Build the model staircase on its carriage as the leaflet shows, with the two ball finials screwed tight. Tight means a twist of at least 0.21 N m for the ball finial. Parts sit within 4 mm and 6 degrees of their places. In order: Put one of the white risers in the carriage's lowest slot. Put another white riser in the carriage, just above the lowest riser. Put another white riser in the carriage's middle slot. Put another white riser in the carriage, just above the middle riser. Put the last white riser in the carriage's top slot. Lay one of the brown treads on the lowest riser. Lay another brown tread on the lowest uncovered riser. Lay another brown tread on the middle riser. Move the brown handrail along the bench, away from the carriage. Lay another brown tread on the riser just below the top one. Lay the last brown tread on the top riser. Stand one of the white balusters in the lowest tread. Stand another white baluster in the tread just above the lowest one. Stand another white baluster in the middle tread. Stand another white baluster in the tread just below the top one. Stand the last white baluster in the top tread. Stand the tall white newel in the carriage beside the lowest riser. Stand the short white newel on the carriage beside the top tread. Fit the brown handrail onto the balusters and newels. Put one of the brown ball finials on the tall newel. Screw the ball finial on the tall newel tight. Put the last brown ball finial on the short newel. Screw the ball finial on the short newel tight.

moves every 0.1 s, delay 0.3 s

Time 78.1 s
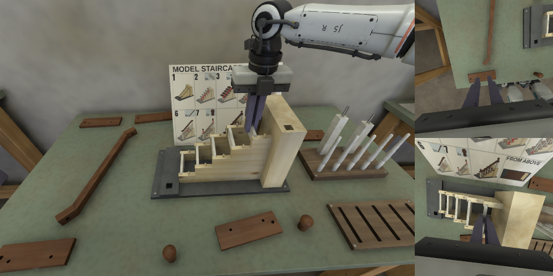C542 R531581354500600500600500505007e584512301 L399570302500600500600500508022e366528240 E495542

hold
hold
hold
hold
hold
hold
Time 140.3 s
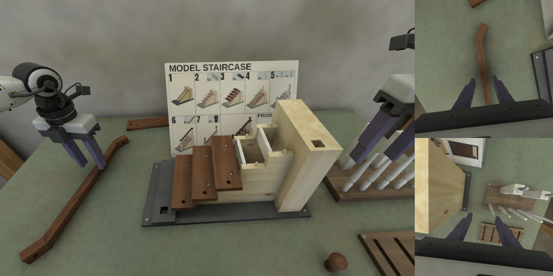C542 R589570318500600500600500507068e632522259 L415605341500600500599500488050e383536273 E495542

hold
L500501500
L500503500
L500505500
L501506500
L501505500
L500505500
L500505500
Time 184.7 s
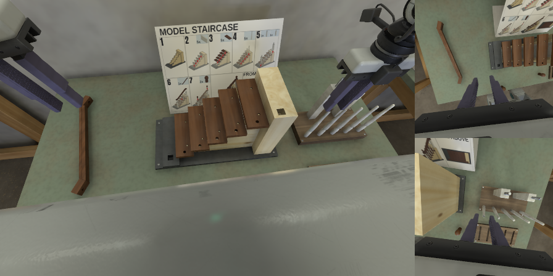C562 R589602334500600500599500511032e631525272 L426572311514599502598486513035e371523255 E492562

L456490489499500506500
L470493492499500504500
L485496496
hold
L500500500500500501500
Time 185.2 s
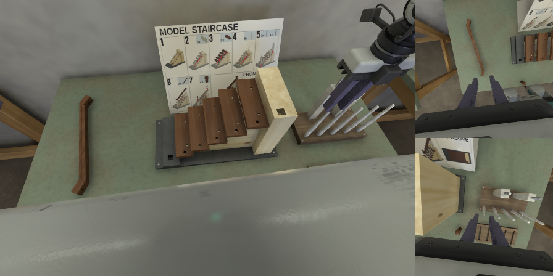C562 R589602334500600500599500511032e631525272 L398565303502600501599498513035e366522240 E492562

hold
R500502500
R500509500
R500519500e498500503
R500529501e498502505
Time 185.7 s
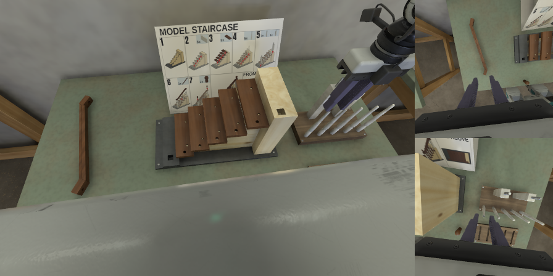C562 R589602334500600500599500511032e631525272 L395564303500600500599500513035e365522239 E492562

R500536501e497504506
R499539500
R499537500
R500531500
R500522500
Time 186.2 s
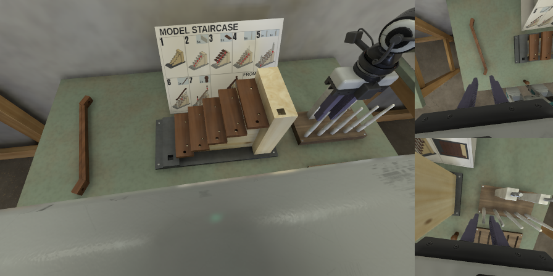C562 R589617334500600500599500511032e630526274 L395564303500600500599500513035e365522239 E492562

R500511500
hold
hold
R500499500500500500468
hold
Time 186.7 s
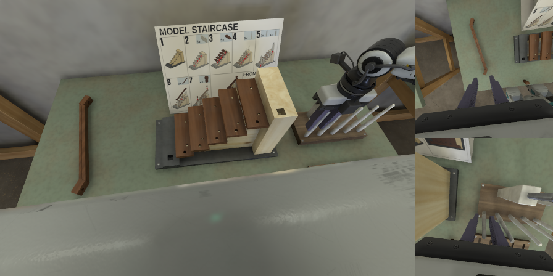C562 R589629334500600500599500511032e628530278 L395564303500600500599500513035e365522239 E492562

hold
hold
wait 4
R500492500
R498482498
R493475489
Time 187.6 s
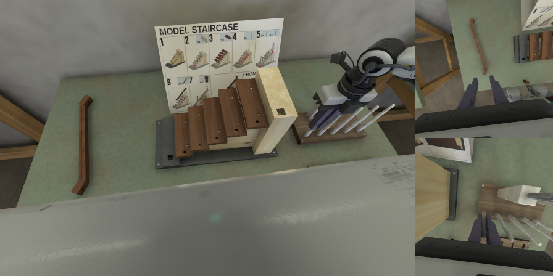C562 R589629334500600500599500511012e628530278 L395564303500600500599500513035e365522239 E492562

R488471479
R483464470
R478459463
R476457460
R475457459
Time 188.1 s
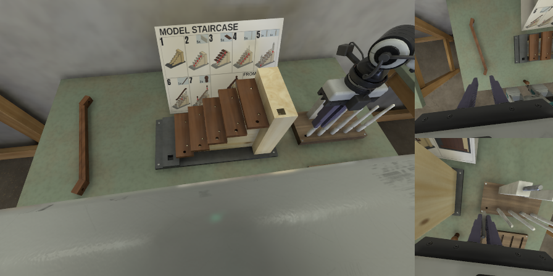C562 R586618329500600501599500511012e631528273 L395564303500600500599500513035e365522239 E492562

R473458460
R469460462
R460466468e491483523
R450473475e479474543
R443485486e466471557 L499501501
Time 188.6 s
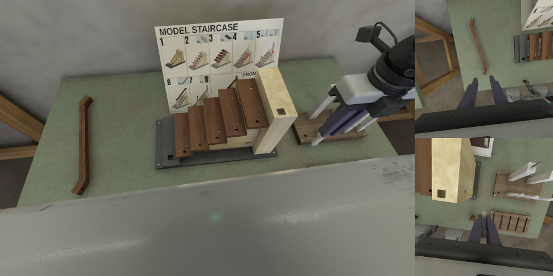C562 R573595308500600501599500511012e634526264 L395564303500600500599500513035e365522239 E492562

R438497496e455473562
R436507506e444480561
R437514512e440490554
R438518515e439497545
R438519517
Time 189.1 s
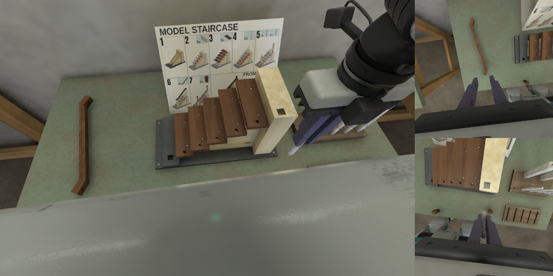C562 R546584298501600501599499511012e620513288 L395564303500600500599500513035e365522239 E492562

R438519517
R438519517
R438519517
R440519517
R449519514
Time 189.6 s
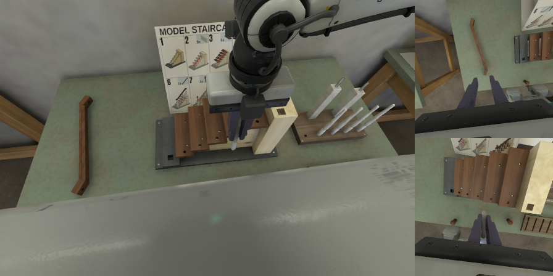C562 R514592305501600500599499511012e586512311 L395564303500600500599500513035e365522239 E492562

R460519511
R474520507
R485520504
R493521502
R496521501
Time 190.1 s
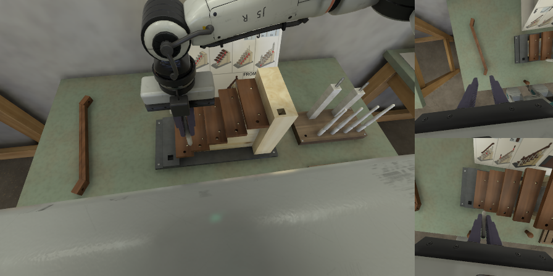C562 R486602313501600500599499511012e558519317 L395564303500600500599500513035e365522239 E492562

R498520500
R500517500e498505500
R500510500
hold
hold
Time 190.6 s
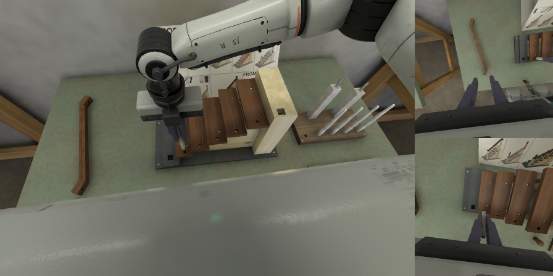C562 R481613314500600500599500511012e553526317 L395564303500600500599500513035e365522239 E492562

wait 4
R500501500
R501502499500500501500
R501503499
hold
R500502500
